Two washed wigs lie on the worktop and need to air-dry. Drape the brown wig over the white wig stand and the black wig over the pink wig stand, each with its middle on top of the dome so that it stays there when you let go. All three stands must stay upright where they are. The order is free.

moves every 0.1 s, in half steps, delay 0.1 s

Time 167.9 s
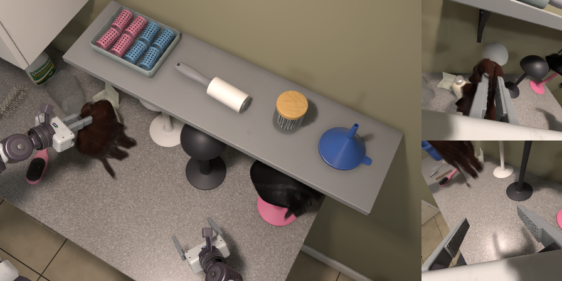C564 R481812332462562569588500548104e541763229 L410768405565541564571500429015e311762341

L501498496
hold
hold
L501496496
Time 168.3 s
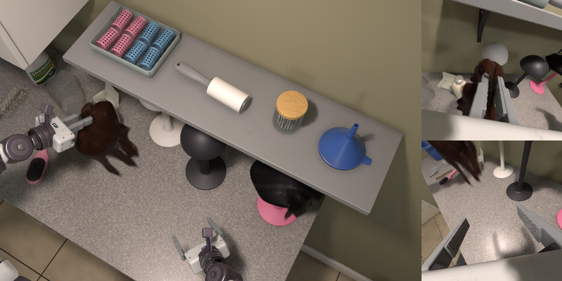C564 R481811332462562569588500548104e541763229 L410768404565541564571500429015e311762341

hold
hold
hold
hold
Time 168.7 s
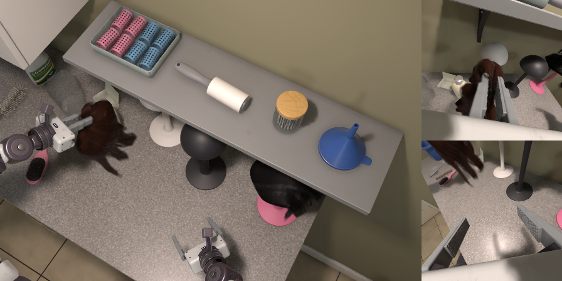C564 R481811332462562569588500548104e541763229 L410768404565541564571500429015e311762341

hold
hold
hold
hold
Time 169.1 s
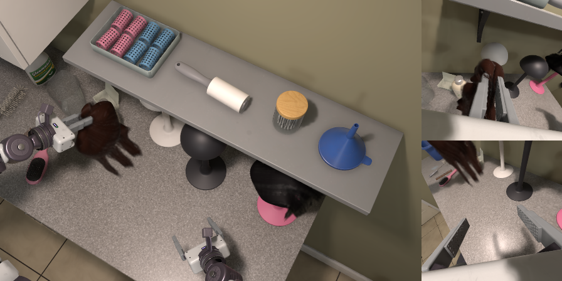C564 R481811332462562569588500548104e541763229 L410768404565541564571500429015e311762341

hold
hold
hold
hold
